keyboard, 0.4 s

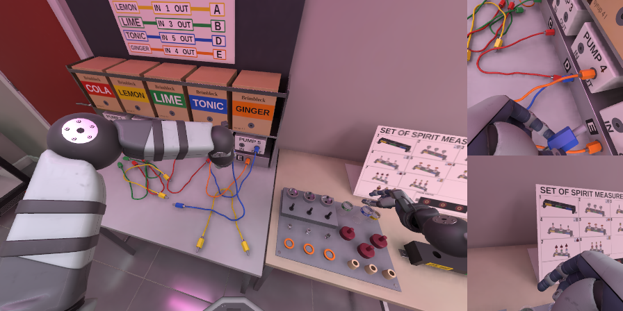R 412 458 273, -37 77 52, 82 1 57, 17, tips 13 19 105, 13 59 105, 6 36 62, -8 34 56. L -9 459 452, 57 55 61, 77 -62 -17, 5, tips 12 -27 105, 13 -52 106, 5 -37 53, -9 -36 47. Base. Head 0 45. Camera 649, 0 71 71, 100 0 0

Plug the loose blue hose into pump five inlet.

R> x1 L> d17 f46 w50 k2 e5 j2 x5 thumb -1 5 1 index -1 -5 2
